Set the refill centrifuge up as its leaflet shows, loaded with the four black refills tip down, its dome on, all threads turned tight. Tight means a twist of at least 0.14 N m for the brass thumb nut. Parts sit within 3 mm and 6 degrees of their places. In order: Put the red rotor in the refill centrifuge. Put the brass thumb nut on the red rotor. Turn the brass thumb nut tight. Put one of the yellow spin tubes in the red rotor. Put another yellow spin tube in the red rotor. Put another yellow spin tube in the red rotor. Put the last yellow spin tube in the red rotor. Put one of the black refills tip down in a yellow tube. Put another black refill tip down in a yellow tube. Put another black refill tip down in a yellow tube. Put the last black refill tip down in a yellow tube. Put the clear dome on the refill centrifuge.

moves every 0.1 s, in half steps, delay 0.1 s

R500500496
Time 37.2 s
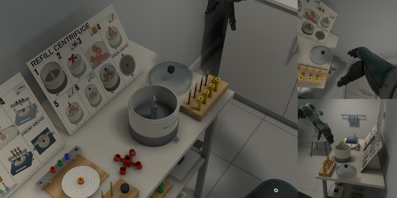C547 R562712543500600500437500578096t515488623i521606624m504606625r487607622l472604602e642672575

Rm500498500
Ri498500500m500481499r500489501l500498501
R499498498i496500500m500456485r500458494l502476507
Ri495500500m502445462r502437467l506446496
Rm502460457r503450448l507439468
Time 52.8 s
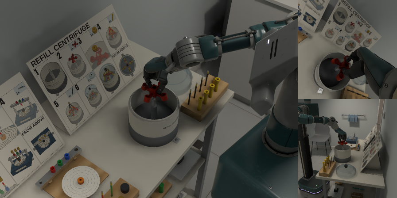C547 R505741489499600499422499562009t515530624i516563625m507545563r490542556l478542551e607680483

R500510496
R500510496
R501510497
R498510496
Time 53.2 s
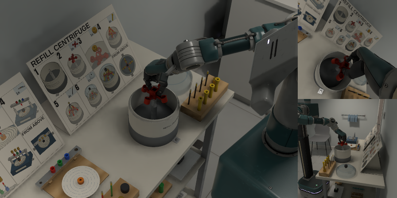C547 R505743488498600499422499562009t515530624i516563625m507545563r490542556l478542551e607681483

R499510498
R498510496
R501510497
R501510497
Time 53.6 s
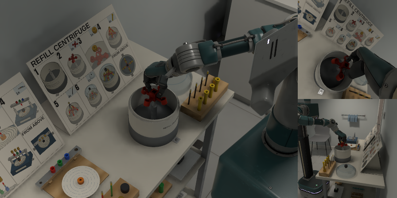C547 R505746488498600499422499562009t515530624i516563625m507545563r490542556l478542551e607682482

R501510497
R500510496
R498508496
R499510498
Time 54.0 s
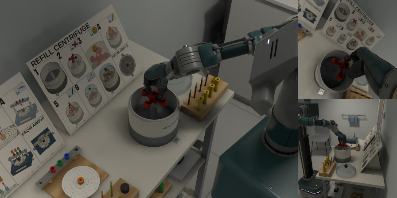C547 R505748488498600499422499562009t515530624i516563625m507545563r490542556l478542551e607683482

R499510498
R500510496
R500508496
R500510496
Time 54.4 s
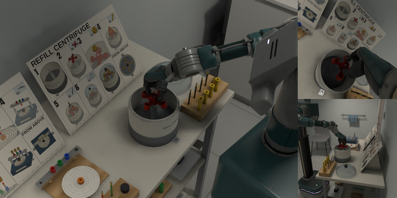C547 R505750488498600499422499562009t515530624i516563625m507545563r490542556l478542551e607684482

R499510498
R499510498
R501510497
R500510496
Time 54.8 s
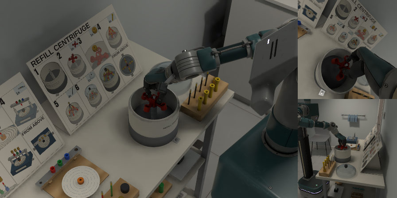C547 R505753489498600499422499562009t515530624i516563625m507545563r490542556l478542551e606685482

R500510496
R498506496
R501504497
R501498497
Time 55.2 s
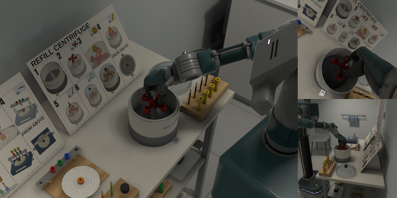C547 R505754488498600499422498562009t515530624i516563625m507545563r490542556l478542551e606686482

Rt503517495i501485495r500501499
hold
hold
hold
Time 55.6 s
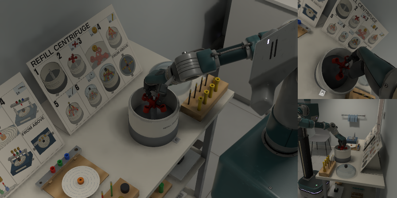C547 R505754488498600499422499562009t516530624i515563625m507545563r490543556l478542551e606686482

hold
Rt501508498i501492498
Rt500499500i500499500
Ri500501500
R502492499t500498500i500501500
R508462503t500498500i500502500
R517436512t500497500i500502500
R543442531500492500500t500495500i500505500m500499504r500499504l500499503
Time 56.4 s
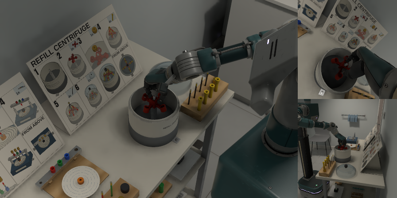C547 R506752489498600499422499562013t516527624i515566625m507545563r490543556l478542551e607685482

R571472551500484500500i500504500m500498507r500499503
R590498567500482500500t499497500m500499508r500498506l501498506
R592512568502482499500i500501500m500500506r500499504
R590518567502482499500m500501504r500500504l500500503
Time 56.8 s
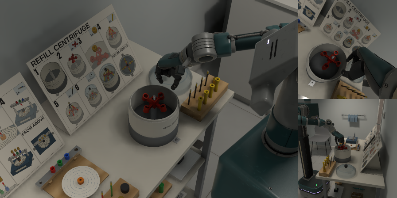C547 R518744499498600499417499556019t516523624i515571625m507543569r490541560l478540554e621680479

R590518567502482499500m500500502r500500503l500500502e554488473
R591518569500482500500m500500502l500500502e546490475
R591518571500482500500r500500502e535494480
R592518568502482499500r500500502
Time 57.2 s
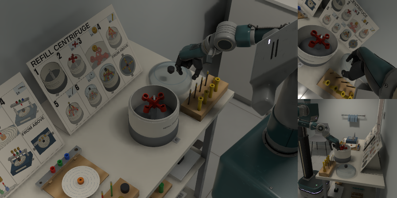C547 R534748512499600500411499546020t515522624i515571625m507543573r490541564l478540558e632678473

R592518566502482499500r500499501
R592518566501482497500
R587520566501484497500
R570530552502486499500
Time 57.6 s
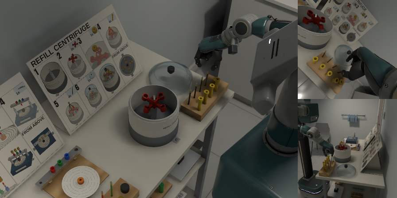C547 R555752528499600500406499534020t515522624i515571625m507543574r490540566l478540559e637679471

R549540535502490499500
R527532516502494499500
R511514506
R502502499500498500500
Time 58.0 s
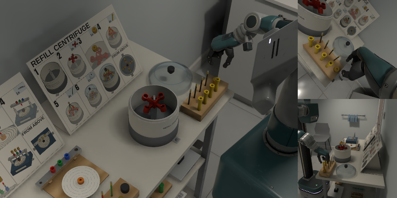C547 R566759537500600500404500527020t515522624i515571625m507543574r490540566l478540559e635682472

hold
hold
R500498496
hold
hold
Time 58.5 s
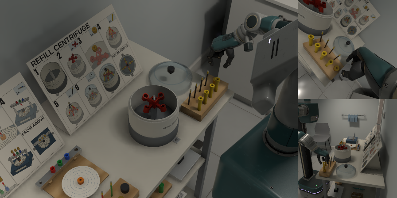C547 R566760538500600500403500526020t515522624i515571625m507543574r490540566l478540559e635682472

hold
hold
R498496496
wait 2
R500498496
hold
R499510494
R499530487502500499500
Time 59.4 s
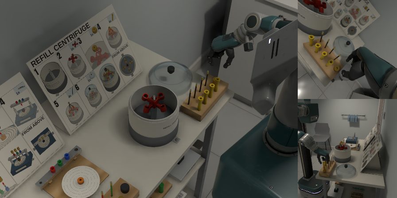C547 R566760537500600500403500526020t515522624i515571625m507543574r490540566l478540559e635682472

R498546486
R498552490
R498552496
R498552496e476520511
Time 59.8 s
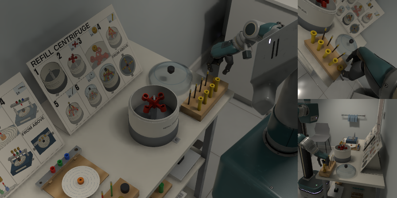C547 R566768536500600500403500526020t515522624i515571625m507543574r490540566l478540559e633685472

R501546497t500505500i500495500
R501536497
R500522496i500494500
R500508496t500504500i500494500
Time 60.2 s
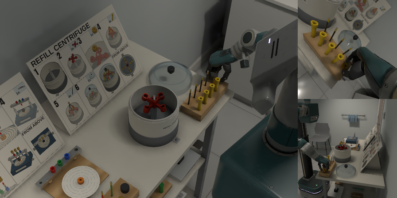C547 R566777536500600500403500526015t515526624i515568626m507543574r490540566l478540559e630688473

Rt500504500i500495500
Rt499500500i500498500
R501502497t500504499i501494498m500500499
R501500497t501508498i502490497m500500497r500500498l501500498
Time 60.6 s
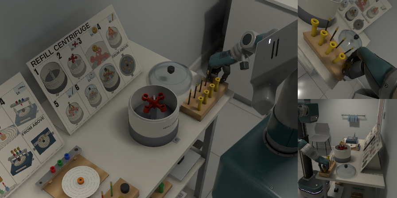C547 R566778536499600500403499526012t515527625i515565626m507543574r490540566l478540559e629689474

R501488497t501512497i502487496r500500497
R501472497i502489497m500500497r500500497l501500497
R500448496t501512497i501489497m500500497r500500497
R500428496m500500497r500500497l500500498
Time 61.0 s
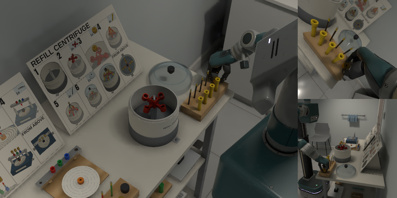C547 R566777536500600500403500526011t515528624i516563625m507543571r490540563l479540557e630688473

R498412496m500500497r500500497l500500498
R493408494
R476418480500490500500m500500497r500501497l500501498
R455436463500478500500
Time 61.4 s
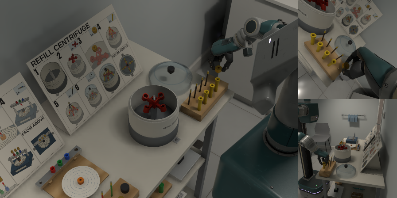C547 R566761536500600501403500526010t515528624i515563625m507543567r490540560l479540554e636682471

R432458447500468500500m500500497l500501498
R419472438500464500500m500501498r500501498l500501498e473494519
R413480434499460498500
R415478433499460498500
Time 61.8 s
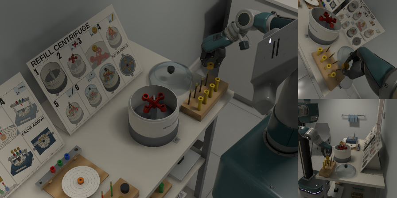C547 R554751527500600501400500507011t515528624i515563625m507544564r490541557l478541552e634680472

R414480431498460501500m500501499r499502499
R414480431498460501500
R414480431500460500500
R413480434500460500500e437500526
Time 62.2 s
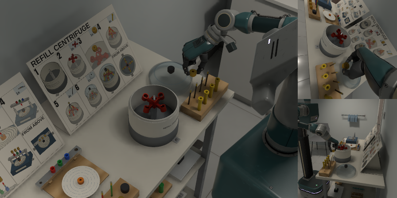C547 R537748513500600500402500478011t515528624i515563625m507545563r490543556l478542551e625680477

R415480433498460501500
R415480433498460501500
R415480433500460500500
R417484434500460500500
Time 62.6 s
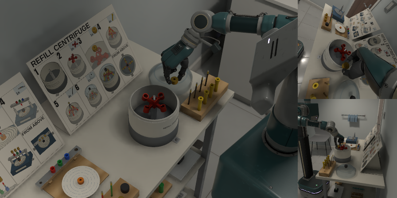C547 R520744500500600500412500452011t515528624i515563625m507545563r490543556l478542551e612681481

R434498447500468500500e429506513
R454512462500480500500e452504506
R477514479501490502500
R491506491
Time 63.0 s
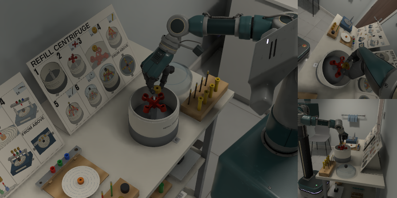C547 R506743489501600500425501434011t515528624i515563625m507545563r490543556l478542551e598682484

R498500496500498500500
R498498496
R498498496500500500500
hold
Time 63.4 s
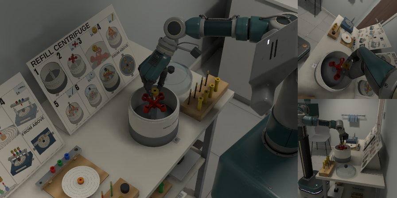C547 R505744488500600500427500432011t515528624i515563625m507545563r490543556l478542551e597682484

hold
hold
hold
R498502496499500503500
R498506495500500504500
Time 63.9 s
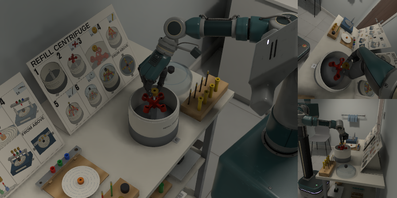C547 R505744488500600500427500432011t515528624i515563625m507545563r490543556l478542551e597682484

R498510495498500505500
R498510495
R498510496499500503500
R498508496
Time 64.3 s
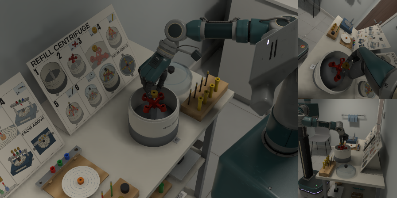C547 R504746488497600499427497432011t515528624i515563625m507545563r490543556l478542551e597684484

R500510496
R498510496
R498510496
R498508496
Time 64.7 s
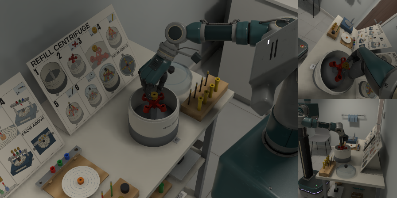C547 R505749488497600499427497432011t516528624i515563625m507545563r490543556l478542551e597685483

R498498496
hold
R499498498
hold
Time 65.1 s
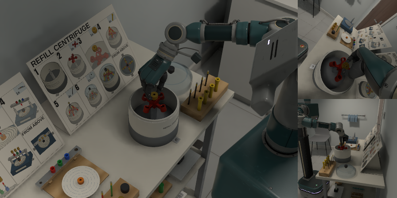C547 R504749488497600499427497432011t516528624i515563625m507545563r490543556l478542551e597685483

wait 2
R499502498503500497500t501513496
R501504497503506492500t501514496i502489497
R501504497501542493500t500514496
R501504497500580496500t500513497e549462497
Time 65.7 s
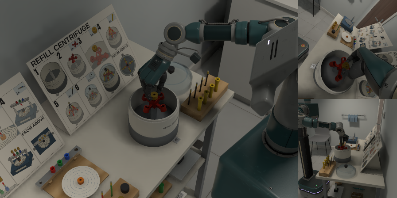C547 R504749488500600500424500435011t516528624i515563625m507545563r490543556l478542551e597685484

R503504497502588499500e541442499
R501504497500576500500e526440499
R501504497500566500500
R501504497500562500500
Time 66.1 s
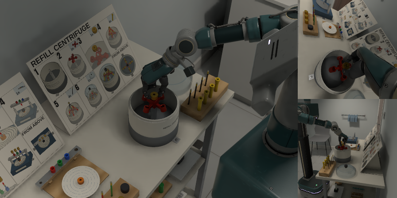C547 R504749488501600500401501485011t514528624i516563625m507545563r490543556l478542551e604675483

R502504495500562500500t503514496
R502504495500562500500
R502504495502562499500
R502504495502568499500
